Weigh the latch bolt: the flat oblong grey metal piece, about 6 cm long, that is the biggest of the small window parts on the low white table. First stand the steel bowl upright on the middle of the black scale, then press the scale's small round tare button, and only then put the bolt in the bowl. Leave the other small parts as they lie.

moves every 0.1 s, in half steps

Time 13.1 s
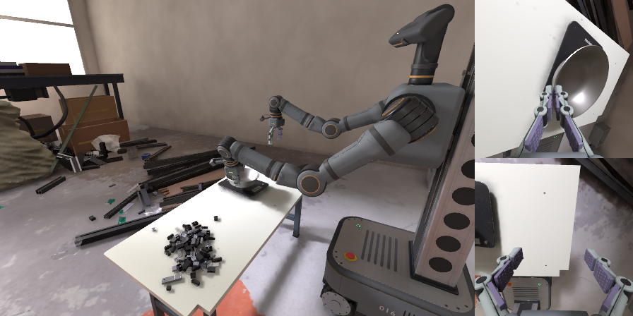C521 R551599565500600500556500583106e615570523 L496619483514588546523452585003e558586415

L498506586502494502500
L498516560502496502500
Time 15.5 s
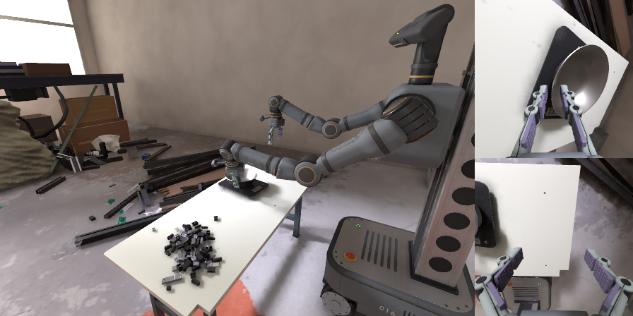C521 R551599565500600500556500583106e615570523 L496625494512587547521451585024e559582425

L502454479502500500476
L531448491504506499500
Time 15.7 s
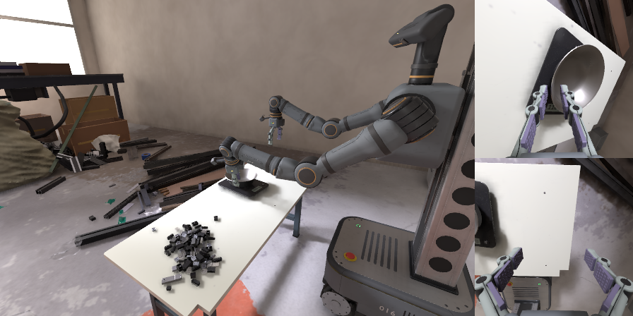C521 R551599565500600500556500583106e615570523 L496621492512587548521451585024e558582423

L566458513507510496500
L598474536509516496500
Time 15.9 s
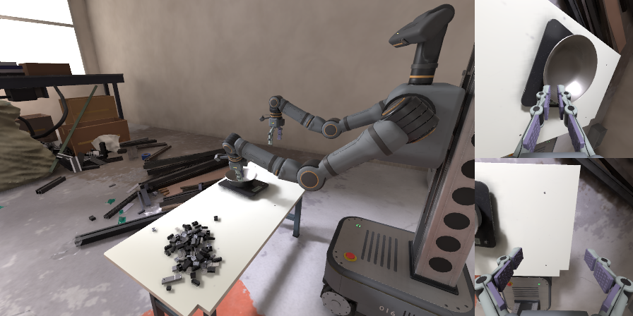C521 R551599565500600500556500583106e615570523 L502617493514586549523449583006e561585423

L613486550511518496500
L618496557511518496500
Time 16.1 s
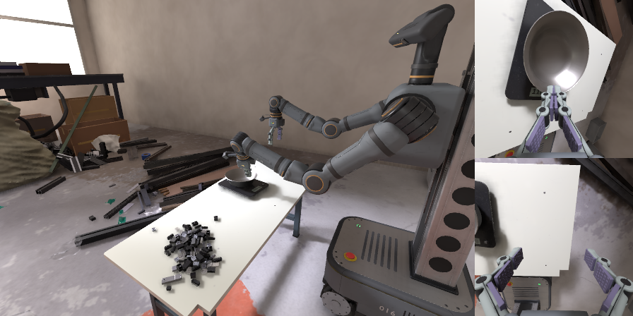C521 R551599565500600500556500583106e615570523 L512616498517584551527446580000e566589424

L614506556511518496500
L591534544509514494500
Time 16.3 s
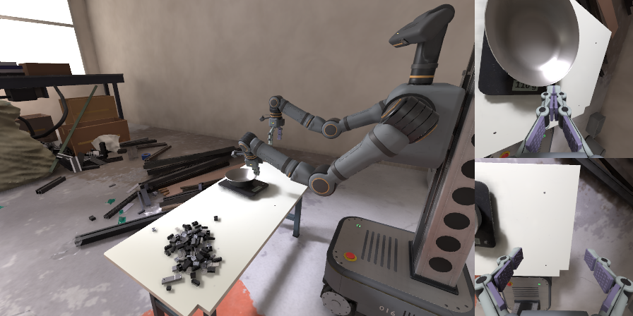C521 R551599565500600500556500583106e615570523 L522617503521582553531443576000e573592427

L562560530507510496500
L534570515503506497500
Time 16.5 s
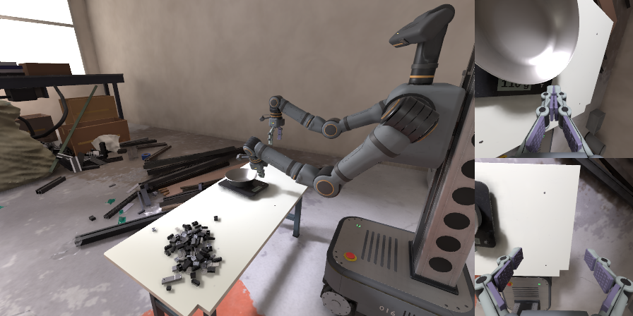C521 R551599565500600500556500583106e615570523 L527623505523581554532441574000e577594428

L514558507
L504534501
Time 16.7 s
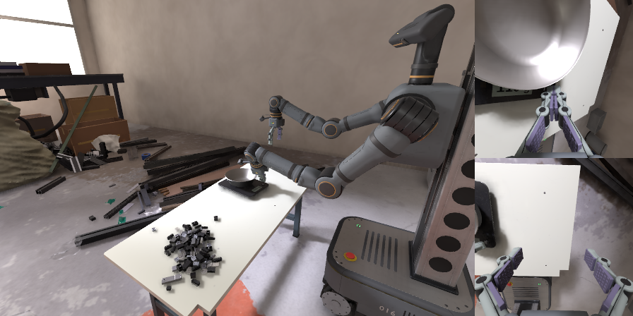C521 R551599565500600500556500583106e615570523 L528629506524581554532441574000e579595428

hold
hold
